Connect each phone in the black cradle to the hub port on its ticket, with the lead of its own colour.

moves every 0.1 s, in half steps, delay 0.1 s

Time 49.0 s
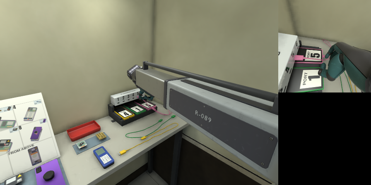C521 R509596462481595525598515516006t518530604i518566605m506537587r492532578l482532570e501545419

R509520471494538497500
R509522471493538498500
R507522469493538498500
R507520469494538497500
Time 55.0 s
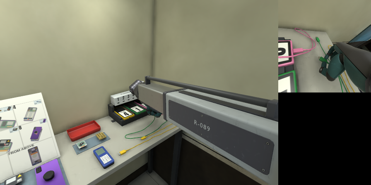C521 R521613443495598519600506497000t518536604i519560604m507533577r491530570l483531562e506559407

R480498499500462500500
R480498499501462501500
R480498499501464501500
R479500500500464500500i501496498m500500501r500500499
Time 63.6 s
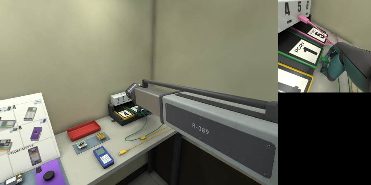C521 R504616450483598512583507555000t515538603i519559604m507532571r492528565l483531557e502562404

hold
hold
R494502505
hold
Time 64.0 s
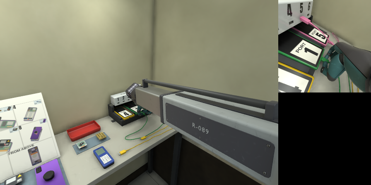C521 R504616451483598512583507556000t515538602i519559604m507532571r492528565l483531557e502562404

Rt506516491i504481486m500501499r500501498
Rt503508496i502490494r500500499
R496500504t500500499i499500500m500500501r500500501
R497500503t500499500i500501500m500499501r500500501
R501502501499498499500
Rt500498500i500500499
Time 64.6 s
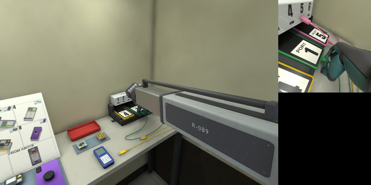C521 R504615451483598512582507557000t514537603i518561605m507532571r492528566l483531557e502561404

hold
Rt500494500i499504500m500500501
Rt502491503i499507501m500501507r500500503l499501504
Rt503493502m500501506r499502506l499500506
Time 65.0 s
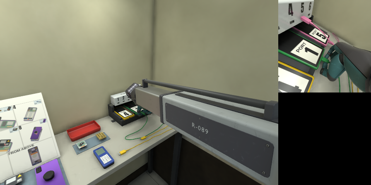C521 R504616451484598511582507557002t515531603i518565605m507531573r492528566l483531558e502562404

Rt503497501i500503501m499504512r499502507l499501510
Ri500499500r499501505l500500506
R503488497t501501499i500499500m500504509r499502507l500501508
R509468489t500504498i500496498m500502503r500501504l500501504
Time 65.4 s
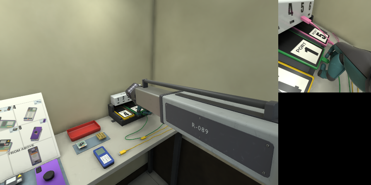C521 R504615451484598511582507557008t518528604i518567605m506535584r491530575l482532567e502561404

R520458474500496500500t500502500i500499500m500501503r500501503l500501504
R531460456500490500500t500502500i501497499m500500501
R531472448500480500500t500505499i501494498m500499497r500499496l501499498
R521484454501470501500t500499500i500499500m500501500r500501500l500500501
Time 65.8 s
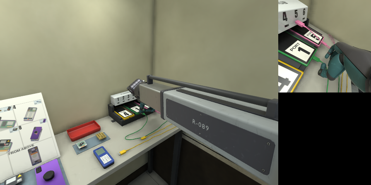C521 R509607442483598510577507563004t518531603i518564604m506536586r491531578l482532569e509554394

R510494464500464500500t500499501i499502501m500501501r500500501
R504498469500462500500t500497501r500501502
R504500472500460500500m500500501
R503502473501460501500
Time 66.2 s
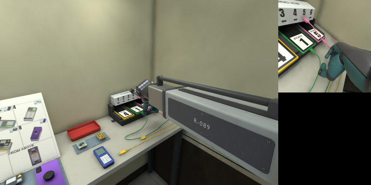C521 R510606435481598505557507582006t518530604i518566605m506537587r491532579l481532570e517553385

R501502475501462501500
R498502474500462500500
R498502474499460501500
R501502475499460501500
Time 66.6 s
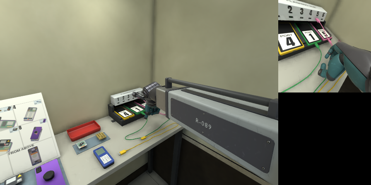C521 R510607429480598500531507595006t518530604i518566605m506536587r491532579l481532570e524553378

R501502475501462501500
R500504473501462501500
R501506475500462500500
R500506476500462500500
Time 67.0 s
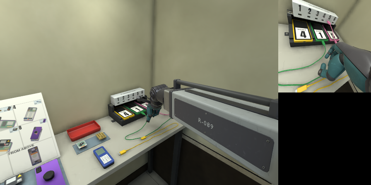C521 R510607423481598495504506600006t518530604i518566605m506536587r491532579l481532570e531554374

R498506474500460500500
R500508473499460501500
R500510473499462501500
R499514472501462501500
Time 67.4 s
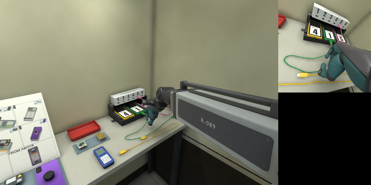C521 R510609416483598489472506596006t518530604i518566605m506536587r491532579l481532570e536555372

R500520470501462501500
R499528469500462500500
R499528472500466500500
R500524479499474501500
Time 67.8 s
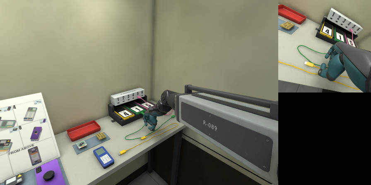C521 R510614410486598486450505587006t518530604i518566605m506536587r491532579l481532570e540559371

R501514489499484501500
R500506494
hold
hold
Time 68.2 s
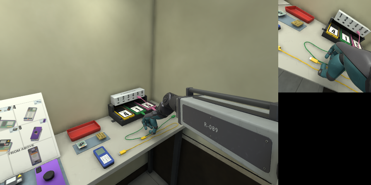C521 R510616408487598485444505583006t518530604i518566605m506536587r491532579l481532570e541561371

hold
R489514494
R477526486500498500500
R475532485
R481532488
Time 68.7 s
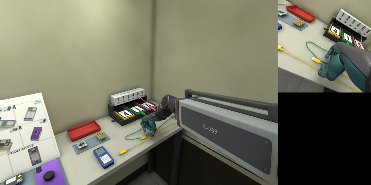C521 R507620406487598485444505582006t518530604i518566605m506536587r491532579l481532570e538564369

R490532492
R497524500
R500514500
hold
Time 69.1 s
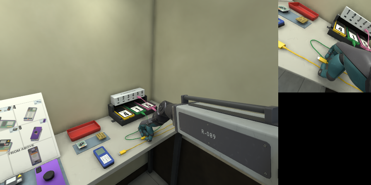C521 R505625405487598485444505582006t518530604i518565603m506536587r491532579l481532570e537568368

R500508500499500499500
hold
Ri500501503
Rt500502500i500500502
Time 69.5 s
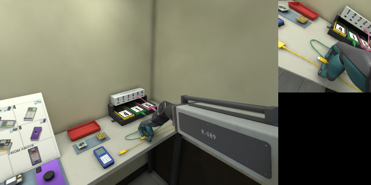C521 R505625405487598485444505583005t518530604i518564604m506536587r491532579l481532570e537568368

Rt500505500i500497501
Ri500497501
Ri500497501
Rt500503500i500497501
R501508501i500497500
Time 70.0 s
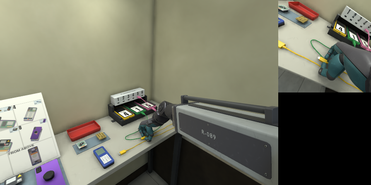C521 R505625405487598485444505583000t518533604i519561603m506536587r491532579l481532570e537568368

Rt500501500i501497500
Rt500498500i501496500
hold
Rt499502500i499500501r500499499l501500500
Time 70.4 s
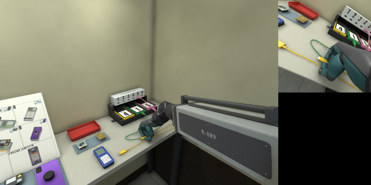C521 R505625405487598485444506583000t518532603i520558603m506536587r491532579l481532570e537568369

Rt500505499i500498499m500499497r500499496l501500497
Rt500506499m500498496l502499496
Rm500498496r500499496
Rm500498496r500499496l502499496
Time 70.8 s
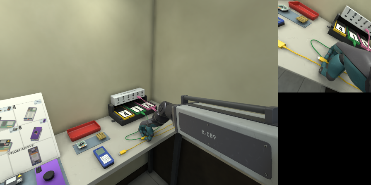C521 R505625404487598485444506582000t518535603i519559603m506535583r492531575l483531567e537568368

Rm500498496r500499496l501499496
Rt500504498m500499496r500499496
Rm500499496r500499496l501499496
R500504503t500504498i501495499m500499496r500499496l501500497
R500492503t500505498m500499496r500499496l501500497
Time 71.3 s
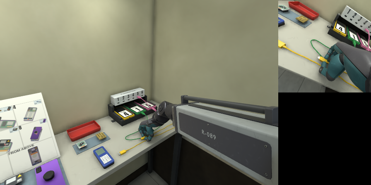C521 R505625404487598485444506582000t518535603i519559603m507533578r492529571l483530562e537568368

R498478504500504500500m500499496r500499496
R495462513500514500500m500499496r500499496l500501498
R493454522499524501500t500503499i500496498m500500497r500500497l500501499
R490464525500530500500m500501501r500501499l500501502
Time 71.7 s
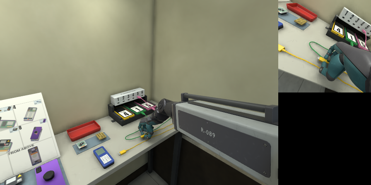C521 R504619406486598486449506586000t518536604i519560605m507532573r492528567l483530558e535562368

R489478524500534500500m500501503r500501501l500500504
R491488519500536500500
R492492515500538500500t500504498
R494494511500538500500t500505497i501495497m500500499r499500498l501500500
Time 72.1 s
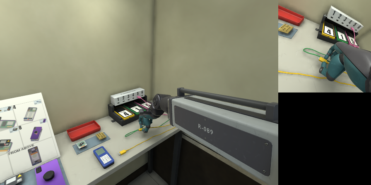C521 R502614411483598489472506596000t518535604i519560605m507533575r492529568l483531561e530559367

R494496511500536500500i501494497m500500498r499500497l501500499
R495496513500536500500t501506497m500500497r500500496l501500498
R492498515500538500500m500500497r500500496l501500498
R491498517500538500500m500500497r500500496
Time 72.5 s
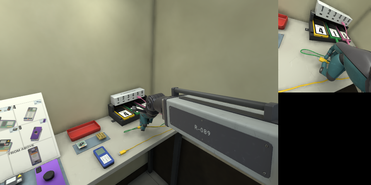C521 R501613413480598494499506600000t517536604i519559604m507533573r492529566l483531559e524559366

R489500521499536499500l500500499
R489498524500536497500m500500498
R488498522501536499500
R489498521500538500500
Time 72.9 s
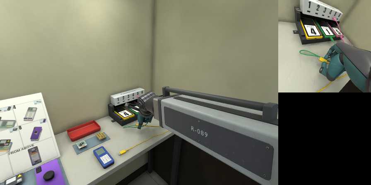C521 R498613418480598501529505595000t517536604i519559604m507533570r492529564l482530557e515558368

R488500522500538500500
R487500525499536499500
R487500525499536499500
R486500526500536500500
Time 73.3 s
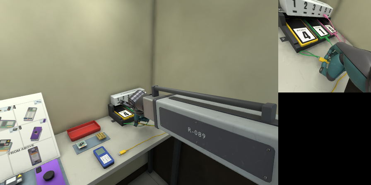C521 R496612422481598505551506586000t517536604i519559604m507533570r492529564l482530557e506558374

R486502526500536500500
R483504529500536500500
R480508532499534499500
R477512531499528499500
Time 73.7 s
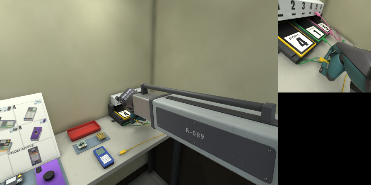C521 R492613428482598510572506569000t517536604i519559604m507533570r492529564l482530557e496559382

R479512527500518500500
R488508516500510500500
Rt501505498
R500500503t501503499i501496498m500500502l501500502
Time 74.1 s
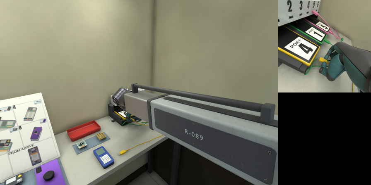C521 R489615433484598512580506560000t517536604i519559604m507533570r492529564l482530557e491561386

Ri500497498m500500504r499501502l501501504
Rm500500506r499501503l501501505
R500500503503502500500m500501505r500501503
R500498506508504500500m500501504r500500502l501500504
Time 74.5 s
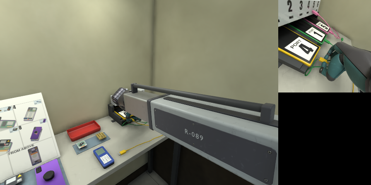C521 R489615433484598513580505560000t518535604i519560604m507533575r492530568l483531561e490561386

R500498506510504499500
R500498506508504500500
hold
hold
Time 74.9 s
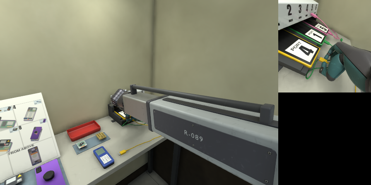C521 R488614434485597519582502558000t517535604i519560604m507533577r492530570l483531562e490562385

hold
R499500501502502496500
R499500501503502492500
R498500504
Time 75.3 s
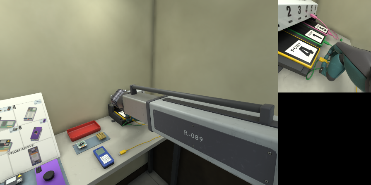C521 R488614434486597520582500557000t517535604i519560604m507533577r492530570l483531562e488563385

R497500506
R495500507
R495500507
R497500506
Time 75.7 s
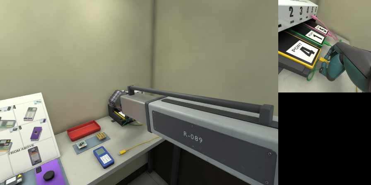C521 R488614435488597520582498557000t517535604i519560604m507533577r492530570l483531562e487563386

R498500504
Ri501496498
Rt501504498l501500500
Ri501495497m500500498r500500497l501500499
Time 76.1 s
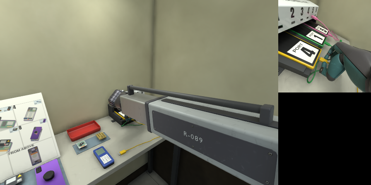C521 R487614435488597520582498557000t517535604i519560604m507533577r492530570l483531562e487563386

Rt501505498i501494497m500499497r500500496l501500498
Rt501505498m500499496l501500498
Ri501494497m500499496r500499496l501500498
Rt501506497m500500496r500500496l501500498
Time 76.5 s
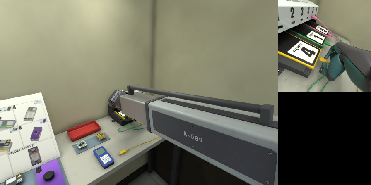C521 R487614435488597520582498557000t517536604i519559604m507532573r492529567l483530559e487563386

Ri501494497
Rr499500497l500501499
R500500503499500501500t501506497m500500499
R498502504497500503500
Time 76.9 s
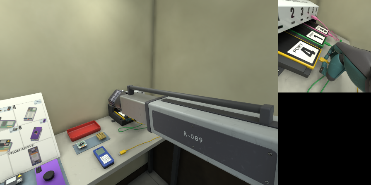C521 R487614435488597520582498557000t517536604i519559604m507533571r492529564l482531557e487563386

R498502504496500504500
hold
R498500504497502503500
R497502506
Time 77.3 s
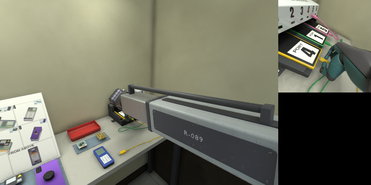C521 R487614435486597519582501557000t517536604i519559604m507533570r492529564l482531557e487562387

hold
R497502506499500501500
hold
R498502504
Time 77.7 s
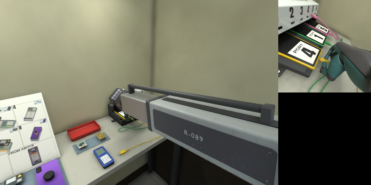C521 R487614436485597518583503556000t516536604i519559604m507533570r492529564l482531557e487562388

hold
Rt502505498i501495497r500500499l501500500
R500502503t501502499i501498499
R501500501t500499500i500501500r499500500l500500501
Rr499500500l500500501
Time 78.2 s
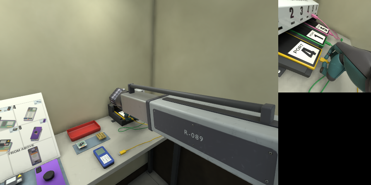C521 R487614435485597518583503556000t516536604i519561604m507533570r492529564l482531557e488562388

Rt500499500r499500500
Rt500498500i500501500r501500500
Rt500496501i499502500l501500500
R501502501497498500500t500495501i499504501
R500504500497496500500t500497500
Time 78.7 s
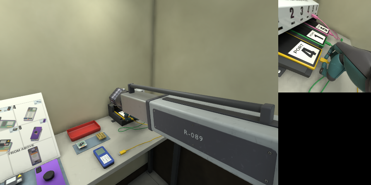C521 R487614436485597517583503556000t516533604i518562604m507533570r492529564l482531557e488562388

R500504500497494500500t501499499m500500506r499501504l500499505
R501504501496494501500m500502509r499501506l501499507
R501504501494494500500m500502509l500500506
R501504501494494500500r500500506l500501504
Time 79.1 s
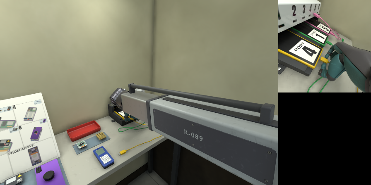C521 R487615435484598514580504559004t517531604i518565605m507533577r492530569l482530562e488562389

Rm499501503r500500506l500501503
Rm499501503l500502505
R500500500r499501504l500502506
Rm500501503
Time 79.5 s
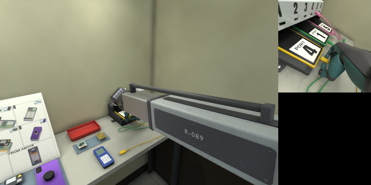C521 R487615435484598512579505561005t517531604i518565605m506535582r492530576l482532568e489562389

Rm500501503l500501502
Rm500501503l500500501
Rm500501503
R501498501500498500500
Rm500501502l501500501
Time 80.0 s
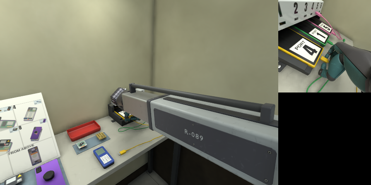C521 R486615435484598512579505561005t517531604i518565605m506536586r491531578l481532570e489562389

Rm500500501
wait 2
Rt500503500i500497499
Rt501505500i501495499
Ri501495499
Rt500503500i501495499
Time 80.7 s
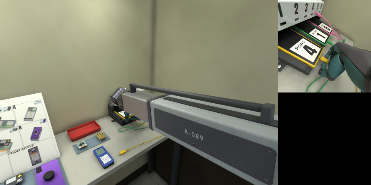C521 R487615435484598512579505562000t518534604i519562605m506536586r491531578l482532570e489561389

Ri500499500
R501500501t500499499i500497498
Rt501507495i502490494m500499497r501499497l501500498
Rt502514491i504484489m500498496r501499496l501499496
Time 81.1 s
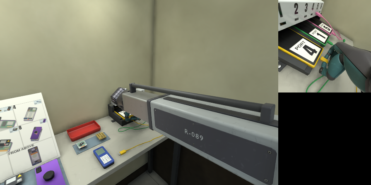C521 R487615435484598512579505562000t518535604i519560604m506536586r491531578l482532570e489561389

Rt502517490i504483488m500498496l502499496
R499500501499502501500t502517490i504483488m500498496r500499496l502499496
R499500501499504501500t502519489i504483488m500498496r500499496l501500496
R500500503499504501500t502518489m500499496r500499496l501499496
